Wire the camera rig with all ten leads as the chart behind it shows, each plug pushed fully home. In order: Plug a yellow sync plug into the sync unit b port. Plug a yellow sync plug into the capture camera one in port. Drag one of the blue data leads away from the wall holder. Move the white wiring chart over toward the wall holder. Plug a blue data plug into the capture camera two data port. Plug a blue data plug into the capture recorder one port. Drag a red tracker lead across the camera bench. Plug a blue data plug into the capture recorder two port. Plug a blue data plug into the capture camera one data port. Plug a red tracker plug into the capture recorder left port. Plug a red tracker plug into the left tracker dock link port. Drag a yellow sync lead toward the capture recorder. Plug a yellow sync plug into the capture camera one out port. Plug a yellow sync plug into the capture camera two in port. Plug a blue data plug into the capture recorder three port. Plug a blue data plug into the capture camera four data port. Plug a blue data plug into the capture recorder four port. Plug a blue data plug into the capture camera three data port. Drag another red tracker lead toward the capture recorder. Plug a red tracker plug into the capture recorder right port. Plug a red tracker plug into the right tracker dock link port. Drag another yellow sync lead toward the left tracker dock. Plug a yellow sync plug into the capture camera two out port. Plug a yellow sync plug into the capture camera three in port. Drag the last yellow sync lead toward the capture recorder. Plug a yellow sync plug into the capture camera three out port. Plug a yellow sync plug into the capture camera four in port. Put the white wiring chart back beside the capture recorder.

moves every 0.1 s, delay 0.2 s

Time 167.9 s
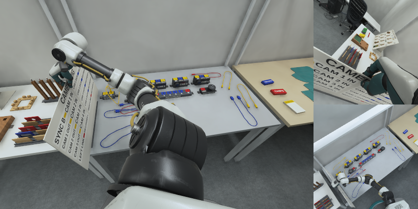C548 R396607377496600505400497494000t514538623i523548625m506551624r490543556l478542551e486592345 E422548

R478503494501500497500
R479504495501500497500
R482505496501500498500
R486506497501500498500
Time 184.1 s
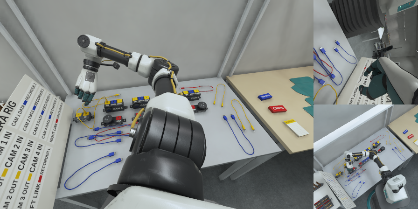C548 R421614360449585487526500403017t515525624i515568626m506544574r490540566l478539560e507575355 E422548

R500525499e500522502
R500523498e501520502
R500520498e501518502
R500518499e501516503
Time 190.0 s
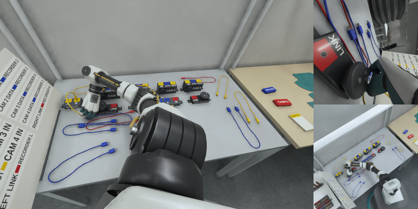C549 R419653361447583486524499403003t515535624i516562626m506544566r490540558l479539553e495600342 E422548

R502492500
R501487499i502481493m500501498r499501499l500501499
R500483498t502511497i501486496
R500484498t502507498i500491497r500501499l500501499
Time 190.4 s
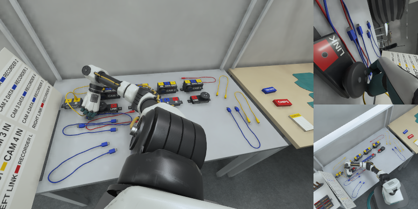C549 R419652361447584486524499403003t515535624i517561626m506544564r490541557l479540552e497599342 E422548

R501490499r500502500
Rm500500501r500501500
Ri501491498
hold
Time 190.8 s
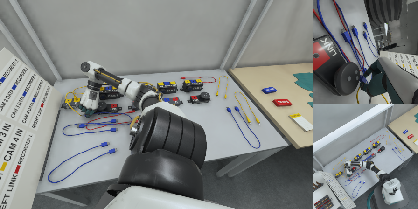C549 R419647362447584487524500403005t516533624i516561625m506545562r490543556l478542551e498597343 E422548

R501497498t501510497i502489497l500500501
R500488497500503498500t501513496i502486495
R500478495500508496500
R499469492499514492500t501514496l501500500
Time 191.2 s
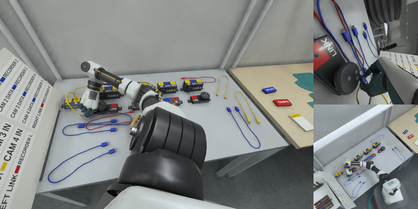C549 R419647361447584486524499403005t516533624i516561626m506545563r490543556l478542551e498597344 E422548

R498464488498519489500
R497460485497524487500m500500499
R496458484496528487500l500500499
R496459482495530487500t501515495i502485495
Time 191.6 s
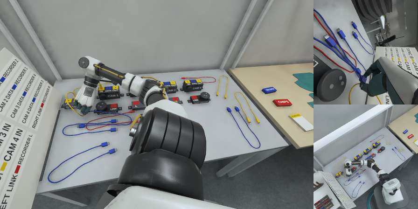C549 R418636359455589495504496400004t516534624i515560626m506545563r490543556l478542551e506590348 E422548

R495462479494530488500
R494472474493530489500t501518494i503482494
R493482470492529491500t502516495i503484495r500501499
R492497467492529492500t502515495i503485495
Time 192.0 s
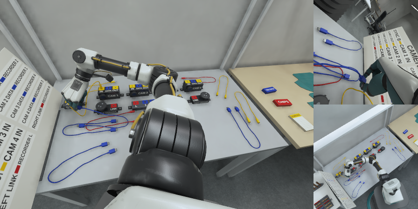C549 R417622352471596503465493407004t515534624i515560626m507545562r490543556l478542551e513577353 E422548

R492508468491528492500t501513496i502486495
R493521472489529493500t502516495i502483494
R494530477488529494500t502513496i502486495
R495535481488528494500
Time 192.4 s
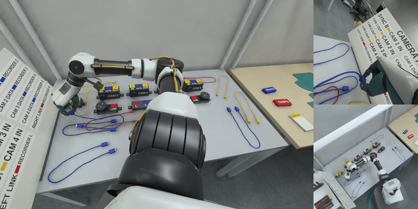C549 R414622341483599501432489427004t515534624i516560626m507545562r490543556l478542550e517578353 E422548

R496533484488524495500
R497526487490519496500
R498519491493513497500
R499510494496507499500
